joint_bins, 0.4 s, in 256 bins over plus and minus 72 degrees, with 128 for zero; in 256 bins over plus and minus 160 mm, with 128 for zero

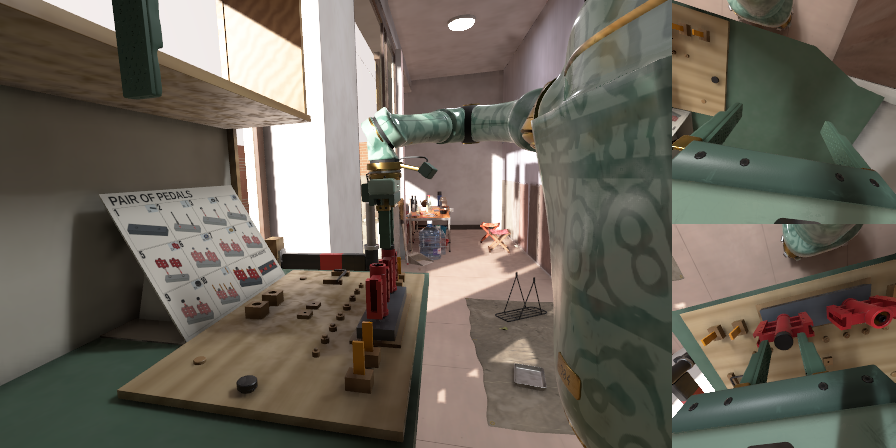R joints 127 74 -118 132 125 -101 90, 373 -313 947, 0 0 -100, 4 100 0, 38. L joints 136 51 -99 101 163 -131 99, 460 268 1141, 0 0 -100, 0 100 0, 110. Torso joints 269. Base. Camera 299 397 1078, 24 -96 -13, -97 -24 -5

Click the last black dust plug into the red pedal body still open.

127 105 130 121 130 138 137 88 128 128 128 128 128 128 128 255 127 128 128 128
